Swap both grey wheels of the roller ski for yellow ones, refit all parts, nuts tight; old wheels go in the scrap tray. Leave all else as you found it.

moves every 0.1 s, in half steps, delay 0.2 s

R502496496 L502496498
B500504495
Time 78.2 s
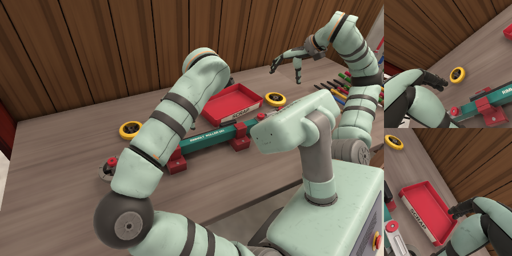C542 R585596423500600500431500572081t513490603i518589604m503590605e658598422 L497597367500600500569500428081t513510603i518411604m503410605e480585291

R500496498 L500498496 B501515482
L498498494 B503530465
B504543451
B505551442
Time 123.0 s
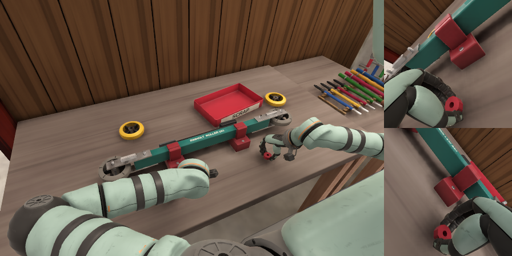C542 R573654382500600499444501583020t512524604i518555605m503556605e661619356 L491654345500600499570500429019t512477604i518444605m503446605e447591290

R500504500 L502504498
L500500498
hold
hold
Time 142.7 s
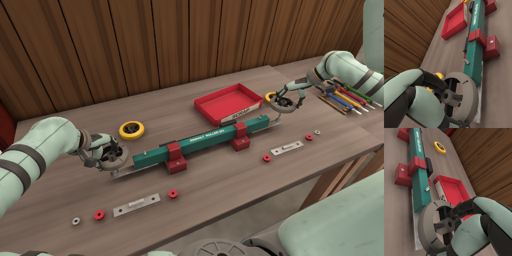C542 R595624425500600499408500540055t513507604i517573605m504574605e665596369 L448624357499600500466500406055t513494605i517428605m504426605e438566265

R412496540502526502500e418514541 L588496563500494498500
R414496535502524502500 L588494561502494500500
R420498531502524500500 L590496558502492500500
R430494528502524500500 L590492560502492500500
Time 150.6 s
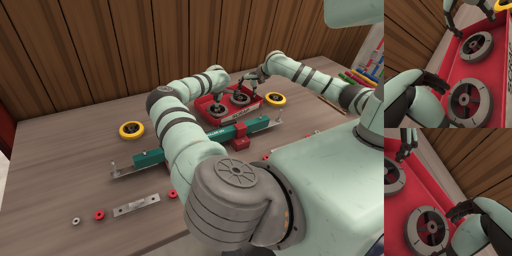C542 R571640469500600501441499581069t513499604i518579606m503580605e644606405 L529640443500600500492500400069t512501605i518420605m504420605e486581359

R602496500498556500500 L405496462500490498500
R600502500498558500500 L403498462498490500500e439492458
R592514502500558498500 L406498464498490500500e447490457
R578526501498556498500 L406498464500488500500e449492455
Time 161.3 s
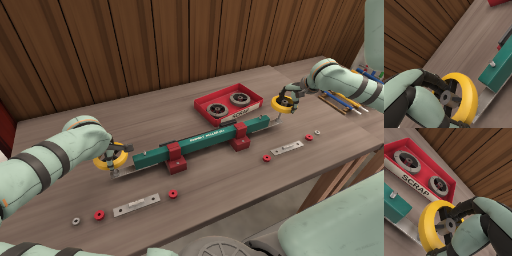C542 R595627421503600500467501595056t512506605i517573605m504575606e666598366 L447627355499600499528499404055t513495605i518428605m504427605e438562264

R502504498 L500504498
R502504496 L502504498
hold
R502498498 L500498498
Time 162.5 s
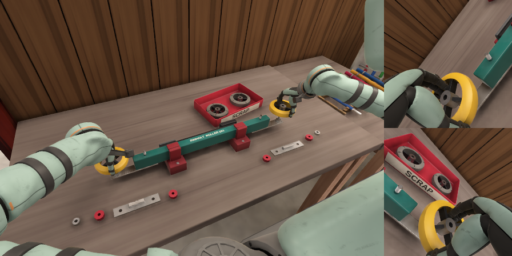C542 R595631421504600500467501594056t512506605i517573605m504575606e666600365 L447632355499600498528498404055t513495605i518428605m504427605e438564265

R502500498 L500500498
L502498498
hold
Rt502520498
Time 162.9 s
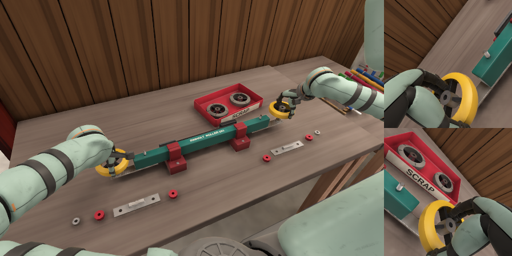C542 R595633421504600500467501594056t512506605i517573605m504575606e666601365 L447633355499600498528498404055t513495605i518428605m504427605e438564265

R500500498 L502498498
R500514498 L502514498
R502530498 L502530498
R502532498 L500530498
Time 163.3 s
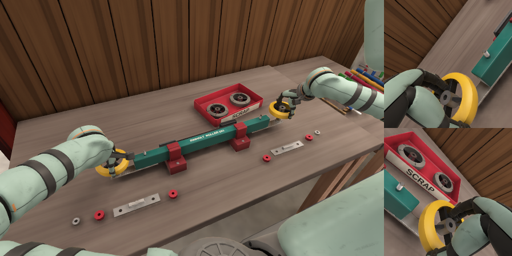C542 R594634421503600500467501594056t513506605i517573605m504574606e666602364 L447634355499600498528499404055t513495605i518428605m504427605e438565265

R500524498 L500524498
R500516496 L502516498
R502510496 L500510496
R502504498 L500504498
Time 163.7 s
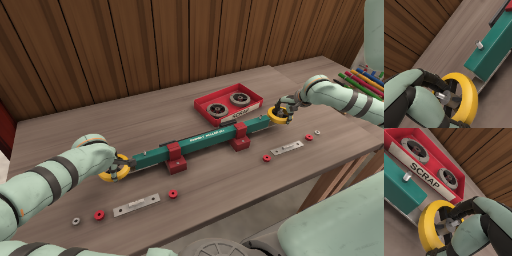C542 R594640421504600500467501594056t513506605i517573605m504574606e666605363 L447641355499600498528498404055t513495605i518428605m504427605e438568267

hold
hold
Rt500515499i501490500m499494500 Lt501484499i501509500m499506500
R500494498t500505500i500497500m500498500 L502496498t500494500i500503500m500502500
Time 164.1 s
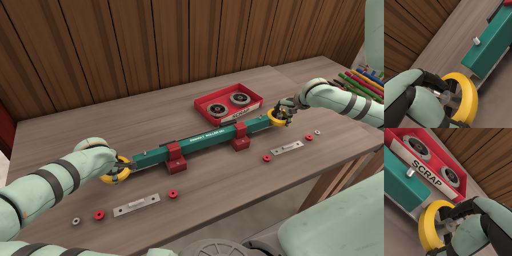C542 R595642421503600500467501594056t513506605i517573605m504575606e666606362 L447642355499600498528499404055t513496605i518428605m504427605e438569267

R500492498t500499500i500501500m500501500 L502494498t500501500i500499500m500499500
Rt500499500i500501500m500501500 L500492498t500501500i500499500m500499500
R502490498t500498500i500502500m500502500 L500490498t500502500i500498500m500498500
R502486498t500498500i500502500m500503500 L502488498t500502500i500498500m500497500
R500482498t500498500i500502500m500503500 L502482498t500503500i500497500m500497500
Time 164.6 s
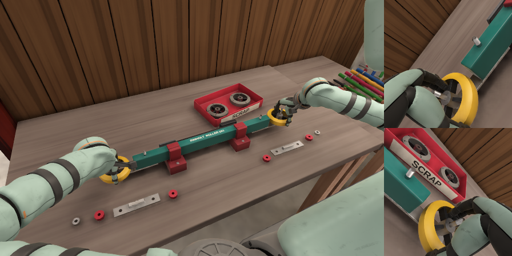C542 R595641421504600500467501594060t513503605i517575605m504576606e666605363 L447641355499600498528498404060t513498605i517426605m504425605e438569267

R500478498m500502500 L500478498
R502472498t500499500i500502500 L500472498t500501500i500497500m500498500
R502468498t500499500 L502466498t500499500
R502460498t500499500 L502460498t500499500
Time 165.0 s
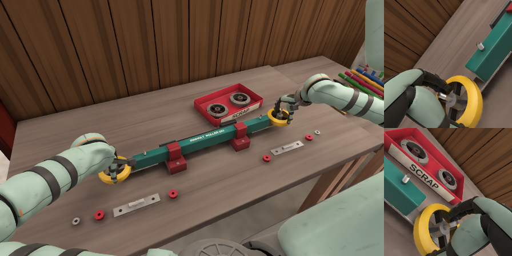C542 R594637421503600500467501594064t513502605i517577605m504579606e666603364 L447637355499600498528499404065t513501605i517423605m504423605e438566266

R504456498t500499500i501501500 L500456494
R522458497500496500500 L489458481
R548464495500490502500 L474464462500502500500
R575480489498488502500e557474456 L458480441502504500500
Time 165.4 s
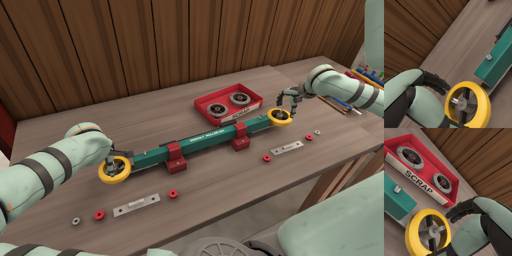C542 R596628421504600500466501594066t513501605i518578606m504579606e668598364 L446629354499600498528499404066t513500605i517422605m504422605e438562262

R595498488500486502500 L449498423502504498500
R600514490500486502500 L445514417500504498500
R598526490500486500500e550490435 L443526421500504500500
R590542492500484500500e538508437 L447544429500506500500
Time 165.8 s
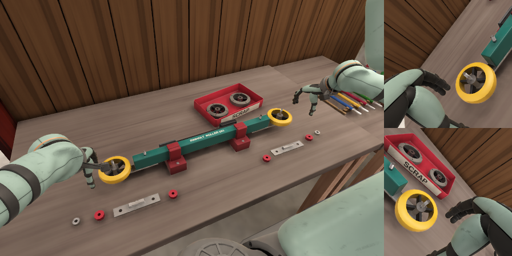C542 R615628419501600500456500590066t513500605i518579606m504579606e682592352 L435628339500600499525499403066t513500605i517422605m504422605e441557247

R580558493498484500500e525528444 L454558439
R558570494500486500500 L467568456500504500500
R536574496500486500500 L480570471500504500500
R520560497500488500500 L489556485500504500500
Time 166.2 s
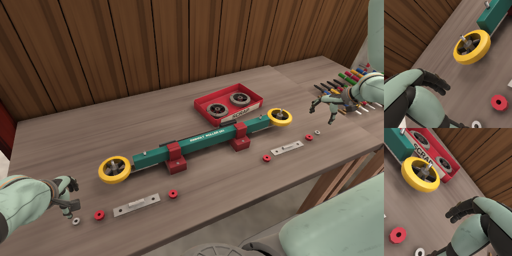C542 R632640418500600500446500584066t513500605i518579606m504579606e688597339 L425640326500600500522500402066t513500605i517422605m504422605e442557242

R508538497500490500500 L496538492500504500500
R502518498 L500518496
hold
hold
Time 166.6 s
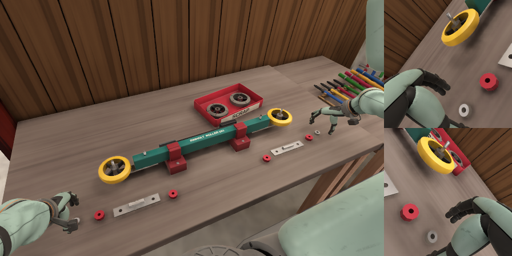C542 R635650418500600500440500580066t513500605i518579606m504579606e687603337 L424650324500600500519500402066t513500605i517422605m504422605e440561245

R500496498500498500500
hold
hold
R500502500t500501500i500498500m499498500 L502500500t500497500i500502500m500503500
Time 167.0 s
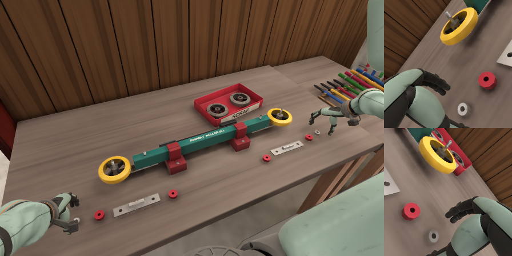C542 R635650417500600500439500579066t513500605i518579606m504579606e687603337 L424650323500600500519500402066t513500605i517422605m504422605e440561245

R500504500t500507500i500492500m499493500 L502504498t500492500i500508500m500508500
R500504498t500510500i500489500m500489500 L500506498t500488500i500511500m500512500
R500506498t500510500i500489500m500488500 L500504498t500489500i500511500m500512500
R500506500t500510500i500489500m500488500 L500504498t500489500i500511500m500512500
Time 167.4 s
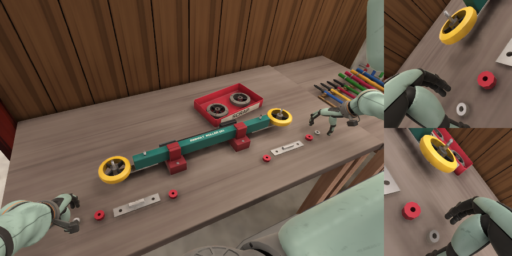C542 R634651418500600500439500579054t513506605i518572606m503573606e687603337 L424651324500600500519500402052t513493605i517429606m504429605e440562245

R500504500t500509500i500495500m500494500 L500506498t500491500i500505500m500505500
R500506498t500508500i500494500m500494500 L502506498t500498500i500506500m500504500
R502506498t500501499i500496499m500497499 L502504498t500497500
R502504498t500508498i499491498m500494498 L500504498t500498499i500503499m500503499
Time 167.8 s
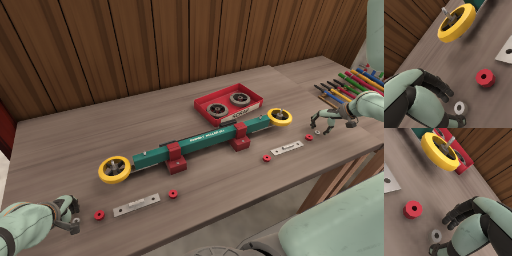C542 R634653418500600500439500579033t513517605i518562606m503562606e686605337 L424653324500600500519500402032t513483605i517438606m504439606e440563246

R502504498t500501500i500499500m500499500 L500506498t500490498i500507499m500504499
R500506498t500508499i500496500m500497500 L502506498t500498500i500502500m500501500
R500506498t500499501i500503501m500501501 L502504498t500493499i500505499m500502500
Rm500501500 L500502498t500503501i500497501m499498501
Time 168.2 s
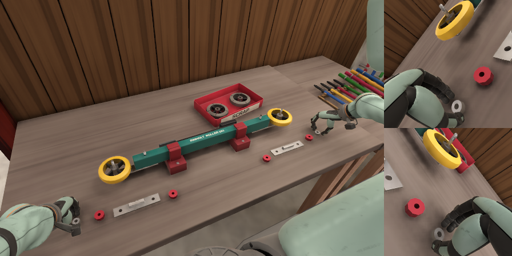C542 R634655418500600500439500579024t513521604i518557605m503558605e686606337 L424655323500600500519500402021t513477604i517444605m504442605e440564246

R502500498 L500500498
L502500498
R500500498500502500500
L500500500
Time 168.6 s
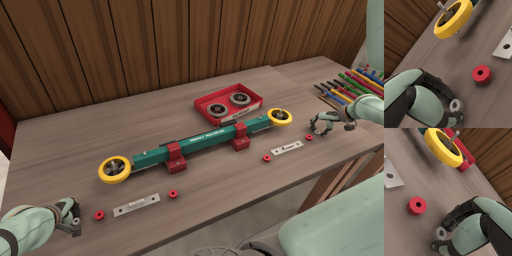C542 R634656418500600500439500579027t513520605i517559605m503559605e686606337 L424656323500600500519500402025t513479604i517442606m503441606e439564246

R500500500 L500500500
Lt500501500
L502498498
hold
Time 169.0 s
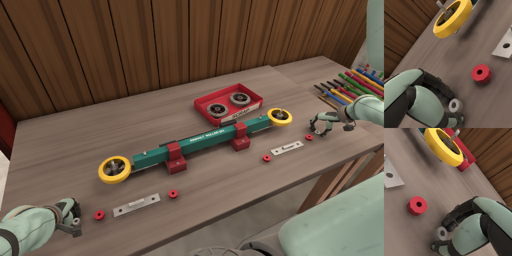C542 R634656418500600500440500580027t513520605i517559605m503559605e685606337 L424656324500600500519500402026t513480605i517441606m503441606e439564247

Li500500499
Rt500504500i500497500m500497500 Lt500497500i500505499m500504499
Rt500506500i500495500m500495500 Lt500495500i500506500m500506500
Rt500506500i500495500m500495500 Lt500495500i500504500
Rt500506500i500494500m500495500 Lt500495500i500505500m500505500
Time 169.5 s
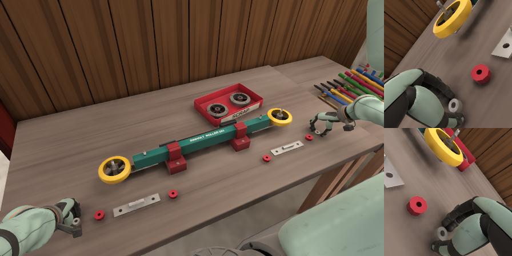C542 R634656418500600500440500580024t513521605i517558605m503558605e685606337 L424656323500600500519500402024t513479605i517444605m503442605e439564247

Rt500505500i500494500m500495500 Lt500496500i500505500m500505500
Rt500503499i500498500m500499500 Lt500499500i500501500m500501500
Rt500507497i500497498m500500499 Lt500495498i500503498m500501499
Rt501510497i500495498m500500499 Lt501492498i500505498m501501499
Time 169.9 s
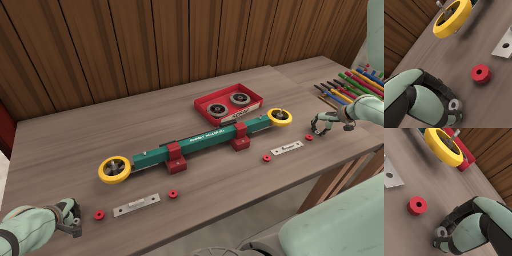C542 R634656418500600500440500580015t513525605i518553606m503551605e685606337 L424656323500600500519500402015t513475605i517448606m503449606e439564247

Rt501509497 Lt501492498
R502494498t501508498i500493498m500499500 L500492498i500506498m500502499
R502488498t501507498 L502488498t501493498i500507498
R500480498m500498500 L502482498
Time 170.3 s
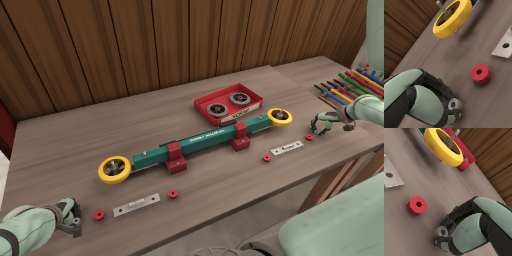C542 R634656418500600500440500580013t513528604i518554606m503552605e685606337 L424656323500600500519500402013t513474604i518447605m504449605e439564246

R500474498 L502472498
R498462498500502500500 L502460502500496500500
R494446498500506500500 L504448506500492500500
R478430503500510500500 L513430521500492500500
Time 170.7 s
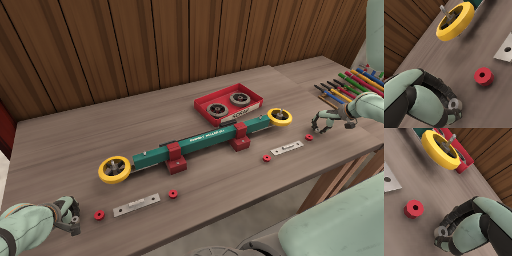C542 R634652418500600500440500580013t512527604i518554605m503551605e687603338 L424652323500600500520500402012t513474604i518448605m503450604e440561245

R458420507500510500500e494466534 L524420537500490500500
R437426512500510500500 L536426556500490500500
R419440515500510500500 L543440571500490500500
R407456518500510500500t503507498i499493498m500499499 L547458581502490500500e488510557
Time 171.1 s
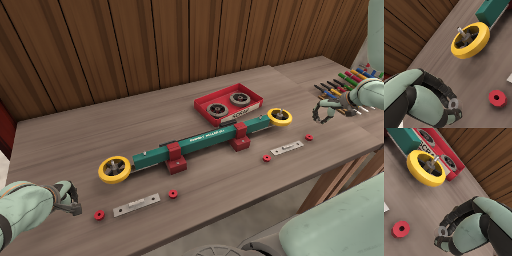C542 R627637419500600500446500584013t512527604i518553605m503551605e686595345 L428637330500600500527500404012t513474604i518448605m503450604e441557244

R403468518500512502500 L551472585502488500500
R407478516500512502500 L551480583500488500500
R417486513502510502500 L547486573500490500500
R436492508502508502500 L535490554502492500500
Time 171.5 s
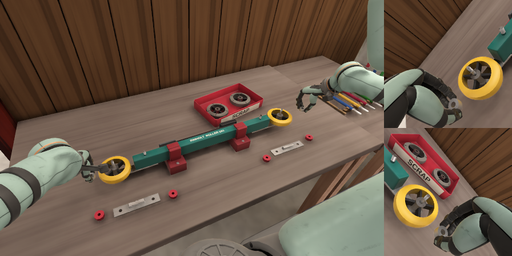C542 R607629424501600499454501589013t514527604i518554605m503551604e674596360 L438629348500600499535500406012t513474604i518448605m503450604e438560259

R458494505500506502500 L524494533502492500500
R480494501500504500500 L513496513
hold
L502498498
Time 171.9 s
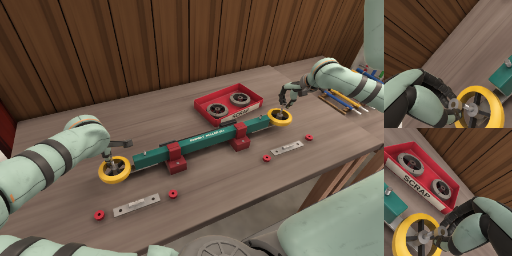C542 R594628426501600500459500591013t514527604i518554605m503551604e666598366 L445628359500600500541500409012t513474604i518448605m503450604e438563267

hold
hold
R500498498 Lt502493498i499507498
R502500496t500507498 L500500498
